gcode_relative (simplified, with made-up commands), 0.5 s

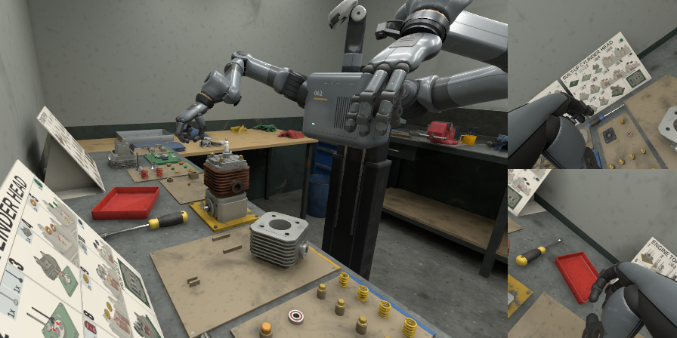R 541 -264 178, 0 0 -100, 99 -12 0, 6, tips 17 30 108, 25 62 109, 6 44 75, -13 40 67. L 539 370 327, 0 0 -100, -100 0 0, 96, tips 17 13 122, 29 -106 123, 6 -107 125, -18 -107 121. Base. Camera 976 585 379, -62 -73 -29, -77 64 4

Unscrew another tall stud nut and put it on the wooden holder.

T1 G91 G1 X27.0 Y111.2 Z28.0 A-0.5 B-0.3 C-9.5 S6.4
